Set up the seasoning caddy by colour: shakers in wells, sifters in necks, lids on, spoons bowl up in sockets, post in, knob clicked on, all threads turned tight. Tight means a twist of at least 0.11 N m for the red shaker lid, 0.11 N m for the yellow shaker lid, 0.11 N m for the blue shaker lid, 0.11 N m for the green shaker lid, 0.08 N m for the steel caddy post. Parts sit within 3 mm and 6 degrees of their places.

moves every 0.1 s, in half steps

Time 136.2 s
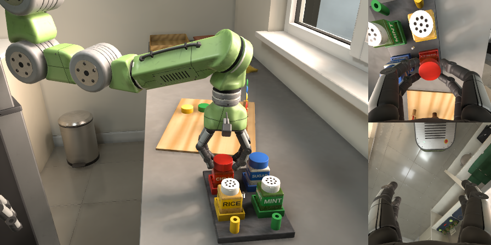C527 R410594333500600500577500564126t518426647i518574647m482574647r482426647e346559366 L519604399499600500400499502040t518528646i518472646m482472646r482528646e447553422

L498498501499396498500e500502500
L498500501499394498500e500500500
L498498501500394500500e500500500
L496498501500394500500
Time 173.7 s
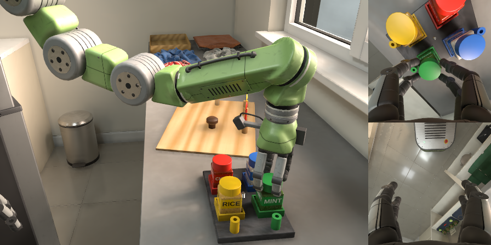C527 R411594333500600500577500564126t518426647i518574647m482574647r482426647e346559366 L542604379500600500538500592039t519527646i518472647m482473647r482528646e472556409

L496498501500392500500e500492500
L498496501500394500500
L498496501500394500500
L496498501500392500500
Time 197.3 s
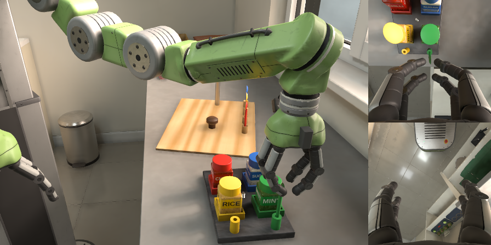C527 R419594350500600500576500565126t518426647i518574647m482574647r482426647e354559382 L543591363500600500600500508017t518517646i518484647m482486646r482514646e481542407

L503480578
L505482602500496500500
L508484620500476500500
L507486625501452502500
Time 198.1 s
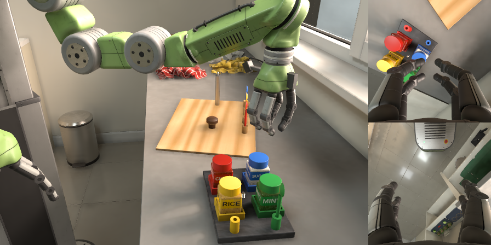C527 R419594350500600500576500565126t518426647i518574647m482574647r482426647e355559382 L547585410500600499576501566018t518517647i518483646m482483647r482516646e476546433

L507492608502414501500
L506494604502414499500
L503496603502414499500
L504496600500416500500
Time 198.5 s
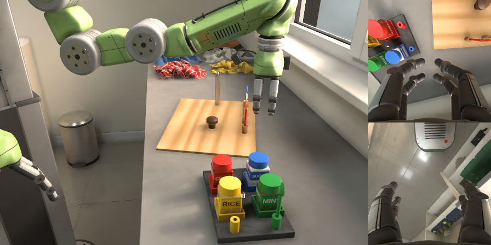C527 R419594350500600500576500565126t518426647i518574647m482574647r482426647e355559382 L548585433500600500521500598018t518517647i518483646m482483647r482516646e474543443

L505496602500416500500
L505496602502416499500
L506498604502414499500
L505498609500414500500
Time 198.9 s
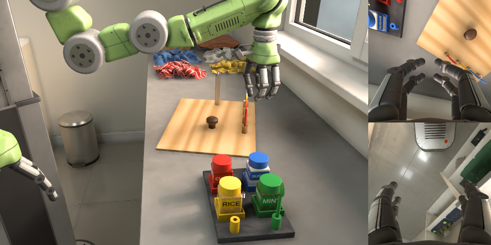C527 R419594350500600500576500565126t518426647i518574647m482574647r482426647e355559382 L550584456500600500458500591018t518517647i518483646m482483647r482517646e475539453

L506498614500416500500
L506498621502420499500e519496553
L507496625502428499500e522498556
L507498625502438499500e522490558
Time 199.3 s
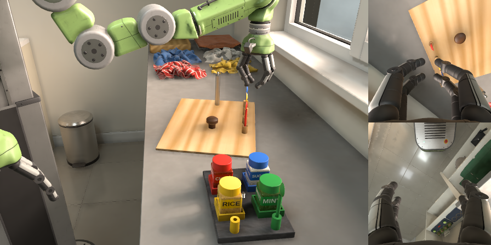C527 R419594350500600500576500565126t518426647i518574647m482574647r482426647e355560382 L552584482500600500414500551018t518517647i518483646m482483647r482517646e478536465

L506498621502464499500
L503500611501488498500
L504510590
L503520565
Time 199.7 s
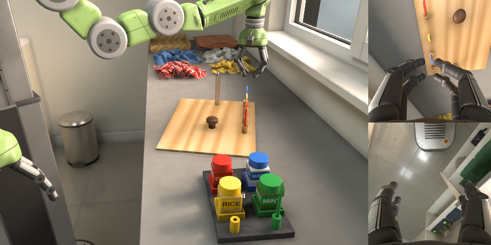C527 R419594350500600500576500565126t518426647i518574647m482574647r482426647e355560382 L554586505500600499406500535018t518517647i518483646m482483647r482517646e483534477

L502524537
L499524513
L496514501
hold
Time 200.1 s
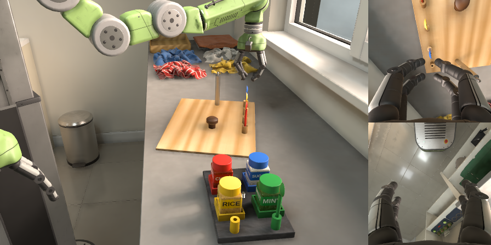C527 R419594350500600500576500565126t518426647i518574647m482574647r482426647e355560382 L554591511500600500407500536018t518517647i518483646m482483647r482517646e484536479

hold
hold
L498516499
L498534499
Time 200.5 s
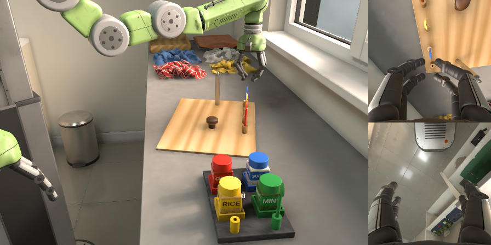C527 R419594350500600500576500565126t518426647i518574647m482574647r482426647e355560382 L554592510500600500407500536018t518517647i518483646m482483647r482517646e483537479

L496542499
L496538501t500497500i500502500m500503500r500498500
L496528501500500500500t500494500i500505500m500505500r500495500
L498516499m500505500
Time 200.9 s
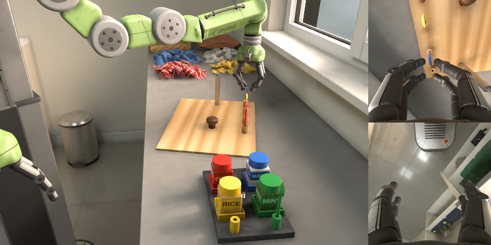C527 R419594350500600500576500565126t518426647i518574647m482574647r482426647e355560382 L554600510500600500407500536014t518515647i518485646m482485647r482515647e483541479

L498506499t500494500i500505500m500505500r500495500
Lt500495500i500505500m500505500r500495500
Lt500495500i500505500m500506500r500495500
L496498501t500495500i500505500m500506500r500495500
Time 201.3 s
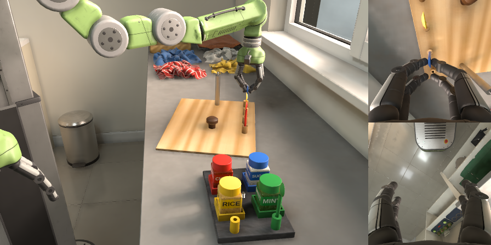C527 R419594350500600500576500565126t518426647i518574647m482574647r482426647e355560382 L554601510500600500407500536003t518509647i518489647m482491647r482509647e483541479

Lt500498499i500502499m500502499
Lt500489494i500516492m500514492r500487493
Lt500480488i500529483m500526483r500474484
Lt500474483i500537475m500534475r500466475
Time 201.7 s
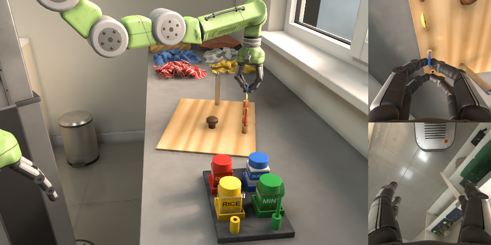C527 R419594350500600500576500565126t518426647i518574647m482574647r482426647e355560382 L554602510500600500407500536000t518506646i518491646m482495645r482505646e483541479

Lm500533477r500467477
Lt500476485
hold
hold
L498476501
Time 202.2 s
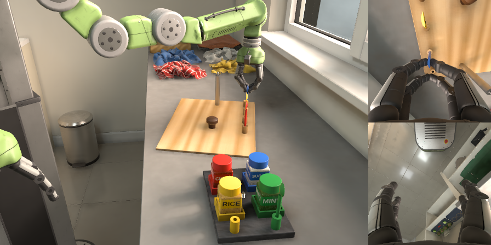C527 R419594350500600500576500565126t518426647i518574647m482574647r482426647e355560382 L554601510500600500407500536000t518506646i518491646m482495645r482505645e483542479

L498452501
L496432499
L495426497
L498438486
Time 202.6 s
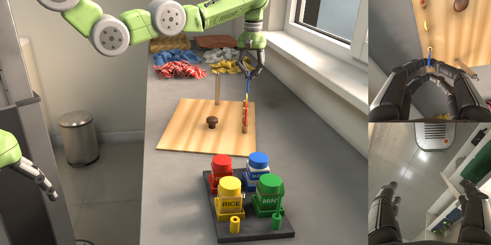C527 R419594350500600500576500565126t518426647i518574647m482574647r482426647e355560382 L554587510500600500407500536000t518506646i518491646m482495645r482505645e483535479

L502460470498498501500e507484488
L508478440498492501500e507498471
L513488409500488500500e504502455
L511496387501484502500e499502444
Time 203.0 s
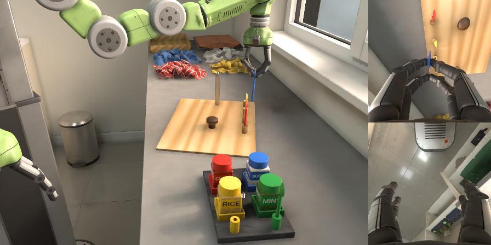C527 R419594350500600500576500565126t518426647i518574647m482574647r482426647e355559382 L557583495500600500405500530000t518506646i518491646m482495645r482505645e484533473

L506498376500480500500e496502441
L495498373500480500500e488510441
L482498374498478501500e480518441
L471498377498478501500e472518443
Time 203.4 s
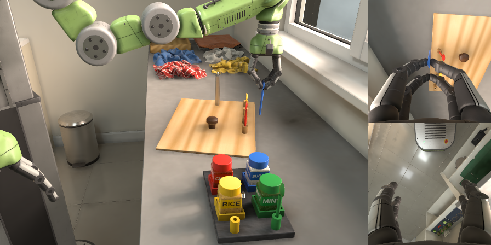C527 R419594350500600500576500565126t518426647i518574647m482574647r482426647e354559382 L555583467500600500401500514000t518506646i518491646m482495645r482505645e481535460

L461498380498478501500e464510445
L456498383498478501500
L452498383498478501500
L449500388498482501500e461510455
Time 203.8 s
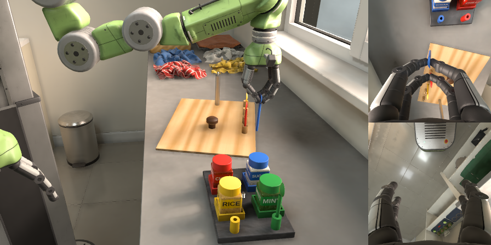C527 R419594350500600500576500565126t518426647i518574647m482574647r482426647e354559382 L546583442500600500400500498000t518506646i518491646m482495645r482505645e472537448

L451504395498486501500e466516459
L458510414499490502500
L468516434
L479522460500498500500
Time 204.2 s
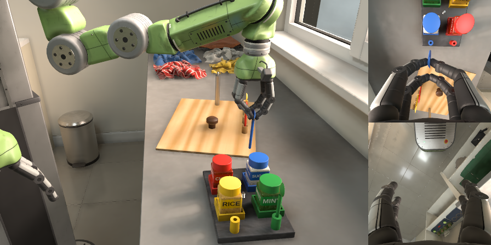C527 R419594350500600500576500565126t518426647i518574647m482574647r482426647e355559382 L538586424500600500400500492000t518506646i518491646m482495645r482505645e465540441

L489522484
L495512497498500501500
hold
hold
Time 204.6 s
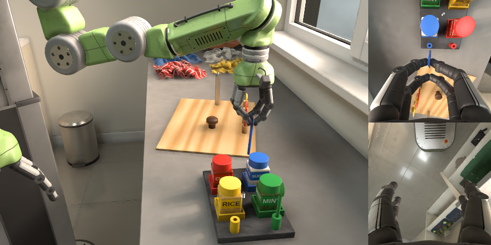C527 R419594350500600500576500565126t518426647i518574647m482574647r482426647e354559382 L538589423500600500400500492000t518506646i518491646m482495645r482505645e464542441

hold
L498498499
L497500497
L498500492
L500500492
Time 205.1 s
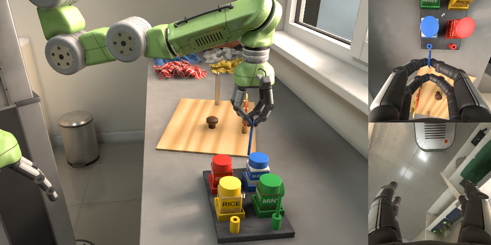C527 R419594350500600500576500565126t518426647i518574647m482574647r482426647e355559382 L538589422500600500400500492000t518506646i518491646m482495645r482505645e464542440

L500500492
L498500492
L498500492
L498500492
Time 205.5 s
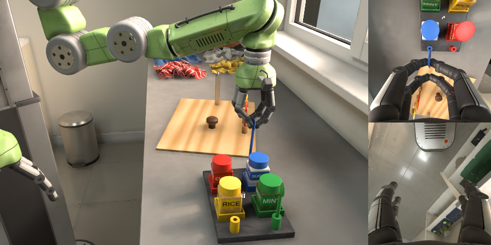C527 R419594350500600500576500565126t518426647i518574647m482574647r482426647e355559382 L538589421500600500400500492000t518506646i518491646m482495645r482505645e465542439

L498500492
L498502494
hold
L498504499
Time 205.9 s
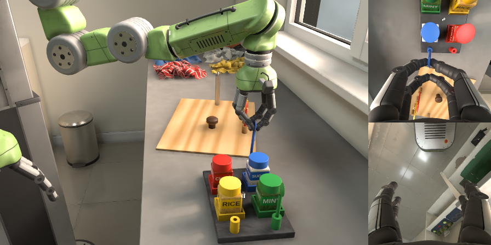C527 R419594350500600500576500565126t518426647i518574647m482574647r482426647e354559382 L539590419500600500400500492000t518506646i518491646m482495645r482505645e465542439

L496508501t500477487i500537475
L496510501
L498508501
L498508501
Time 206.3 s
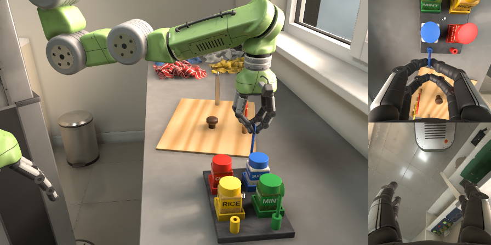C527 R419594350500600500576500565126t518426647i518574647m482574647r482426647e354559382 L539592419500600500400500492000t518506646i518491646m482495645r482505645e465543439

L498508501
L496508499
L496508499
L496508499
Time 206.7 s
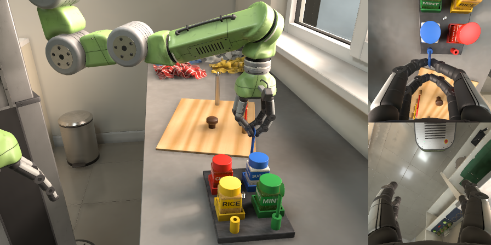C527 R419594350500600500576500565126t518426647i518574647m482574647r482426647e355559382 L539595419500600500400500492000t518506646i518491646m482495645r482505645e465544439

L496508499
L496508499
L498508501
L498508501
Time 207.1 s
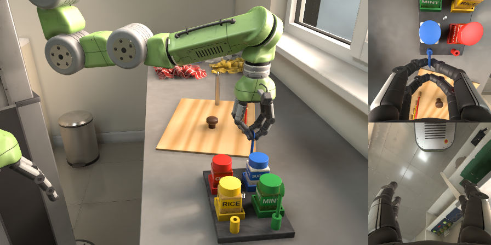C527 R419594350500600500576500565126t518426647i518574647m482574647r482426647e354559382 L538597419500600500400500492000t518506646i518491646m482495645r482505645e465545439

L498508501
L496508499
L496508499
hold
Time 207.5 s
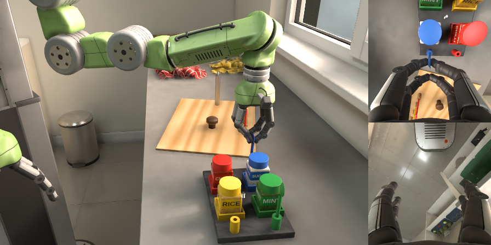C527 R419594350500600500576500565126t518426647i518574647m482574647r482426647e354559382 L538599419500600500400500492000t518506646i518491646m482495645r482505645e464547439

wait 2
Lt500487494i500520490m500518491r500482491
Lt500501500i500501500m500501500r500499500
L498496501i500499500m500499500r500501500
Lt500501500i500499500m500499500r500501500
L498490501t500501499i500498499m500499499r500501499
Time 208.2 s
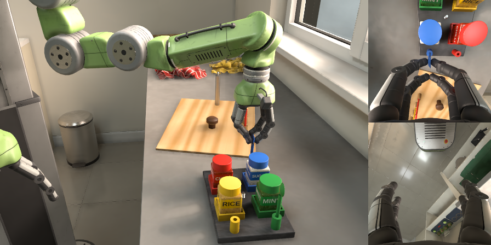C527 R419594350500600500576500565126t518426647i518574647m482574647r482426647e355559382 L539599419500600500400500492003t518509647i518489647m482493646r482507646e465547439

L496482501t500502499i500498499m500498499r500502499
L496468501t500508500i500492500m500492500r500507500
L497460503i500494500m500492501r500508501
L501464518i500497500m500493501r500507501
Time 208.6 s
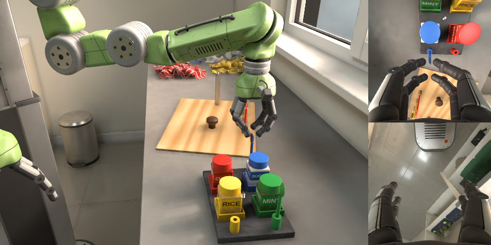C527 R419594350500600500576500565126t518426647i518574647m482574647r482426647e354559382 L538593419500600500400500492015t518515646i518483646m482487646r482513646e465543439

L504472538500502500500m500496501
L508480568500506500500
L513484594500512500500e511502534
L515488610500520500500e515506539
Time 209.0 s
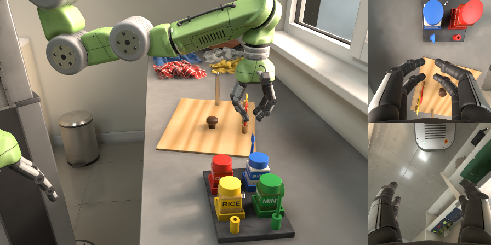C527 R419594350500600500576500565126t518426647i518574647m482574647r482426647e354559382 L541589433500600500400500497017t518517647i518483646m482484646r482516646e466542444

Re502498499 L515488616500524500500e518506543
L516488620502524499500
L516488620502526499500
L517488618502526499500
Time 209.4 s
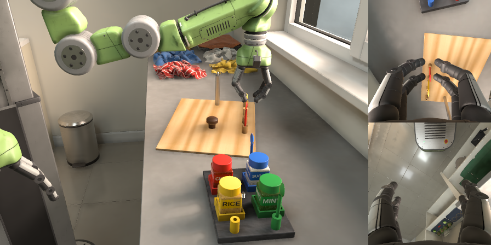C527 R419594350500600500576500565126t518426647i518574647m482574647r482426647e354559382 L545587459500600499401500515017t518517647i518483646m482484646r482516646e470542454

L517492618502524499500
L514496614502520499500
L514500604501516498500
L511506586501510498500
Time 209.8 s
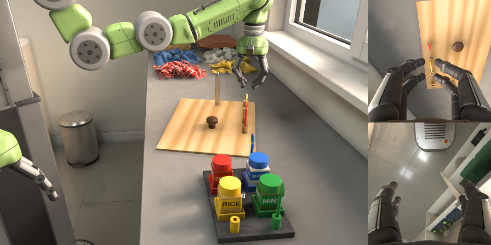C527 R419594350500600500576500565126t518426647i518574647m482574647r482426647e354559382 L549586483500600500405500531017t518517647i518483646m482484646r482516646e476541465

L508512566
L504516536
L500518515
L498512501
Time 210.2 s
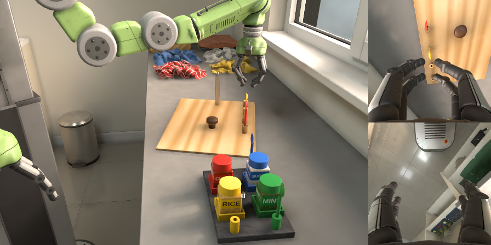C527 R419594350500600500576500565126t518426647i518574647m482574647r482426647e354559382 L550590493500600500405500532017t518517647i518483646m482484646r482516646e478543470

L496502499500502500500
hold
hold
L498516501
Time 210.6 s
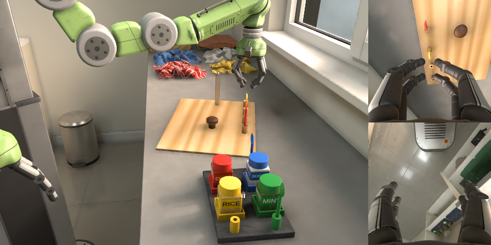C527 R419594350500600500576500565126t518426647i518574647m482574647r482426647e354559382 L550591493500600500406500533017t518517647i518483646m482484646r482516646e478543470

L498534501
L498540499
Re502498499 L498538499t500497500i500502500m500502500r500498500e498532499
L498530499t500495500i500504500m500505500r500496500
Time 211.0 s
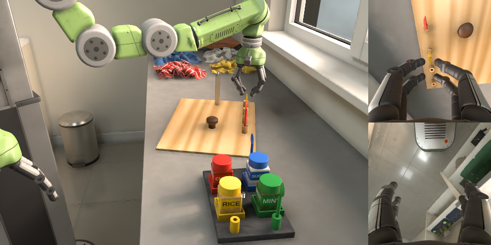C527 R419594350500600500576500565126t518426647i518574647m482574647r482426647e354559382 L550599493500600500406500533016t518516647i518484646m482484646r482516646e478548469

L496518501t500495500
L496506501t500495500i500504500m500505500r500496500
Lt500495500i500504500m500505500r500496500
Lt500495500i500504500m500505500r500496500
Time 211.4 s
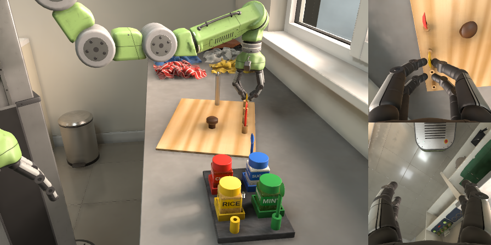C527 R419594350500600500576500565126t518426647i518574647m482574647r482426647e354559382 L550601493500600500406500533005t518510647i518488646m482490647r482512646e478550469

Lt500495500i500504500m500505500r500496500
Lt500500499i500499500m500505500r500496500
Lt500501499r500496500
Lt500494497i500507497m500506497r500495497
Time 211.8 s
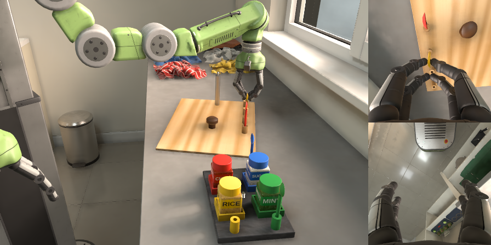C527 R419594350500600500576500565126t518426647i518574647m482574647r482426647e354559382 L550601493500600500406500533004t518509646i518488647m482494647r482508647e478550469

Lt500484493i500522490m500520489r500481490
Lt500476487i500533481m500531479r500469480
Lt500474484i500537476m500534475r500466476
L498494499t500475485r500467477
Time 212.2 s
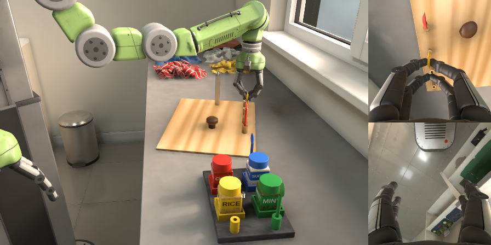C527 R419594350500600500576500565126t518426647i518574647m482574647r482426647e354559382 L550601493500600500406500533000t518505646i518490646m482496645r482506645e478550469

L498476499i500536477m500533476
L496454501
L496438499
L489434497
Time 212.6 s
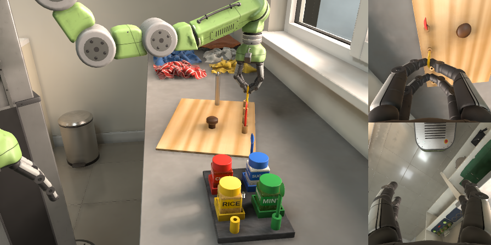C527 R419594350500600500576500565126t518426647i518574647m482574647r482426647e354559382 L550593493500600500406500533000t518505646i518490646m482496645r482506645e478546469

L465442485
L441456473500506500500
L433474450500520500500e440494469
L437490428500536500500e440502460
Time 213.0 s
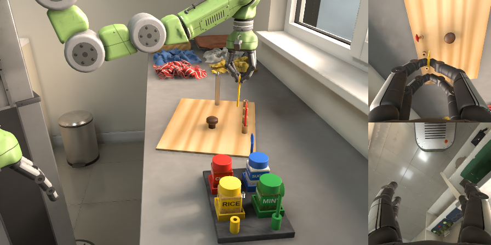C527 R419594350500600500576500565126t518426647i518574647m482574647r482426647e354559382 L540584487501600500408501539000t518505646i518490646m482496645r482506645e468543465

L449510404499552502500
L463530388499564502500
L475540378499572502500
L481540377499578502500
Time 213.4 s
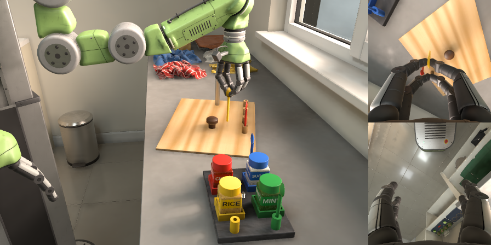C527 R419594350500600500576500565126t518426647i518574647m482574647r482426647e354559382 L532588464501600500434500575000t518505646i518490646m482496645r482506645e459548455

L484528374499582502500
L488512373498586501500
L495496373500588500500
L499484374500588500500
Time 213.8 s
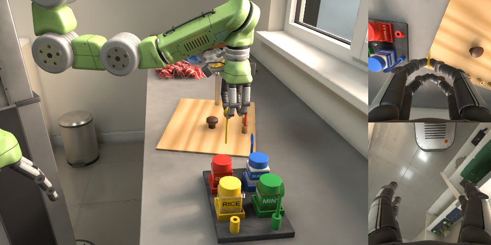C527 R419594350500600500576500565126t518426647i518574647m482574647r482426647e354559382 L531592436500600501492499600000t518505646i518490646m482496645r482506645e457552446

L503476375498586501500
L506470378498586501500
L507464380498586501500
L506462378498584501500
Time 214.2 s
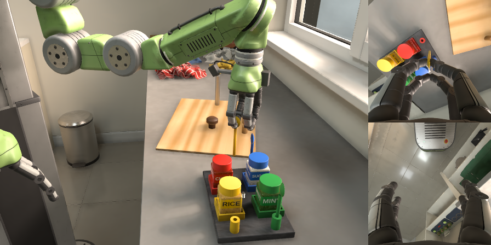C527 R419594350500600500576500565126t518426647i518574647m482574647r482426647e354559382 L532586409500600501555500584000t518505646i518490646m482496645r482506645e464548434

L506460376498582501500
L506462376498578499500
L502466377498570499500
L496474385498562499500
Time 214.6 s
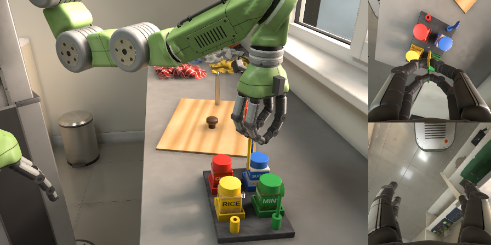C527 R419594350500600500576500565126t518426647i518574647m482574647r482426647e354559382 L534579382499600501592501540000t518505646i518490646m482496645r482506645e472541419

L482492403498552499500
L467514424498540499500
L459536447498524499500
L462548467498510499500
